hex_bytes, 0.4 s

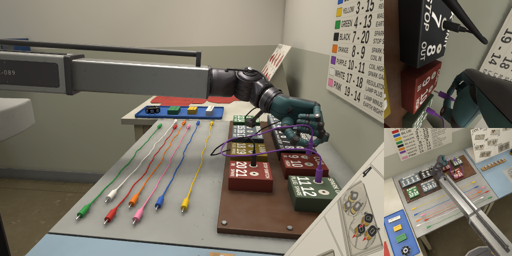R 249 227 572, 0 43 -90, 100 6 3, 0, tips 18 37 104, 19 58 104, 7 33 72, -8 29 65, -17 31 58. Base. Camera 314, -1 30 95, 100 2 0

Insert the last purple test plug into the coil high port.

86680082F7E082E850FFD800800800800800800800800800800800800800800800800800800
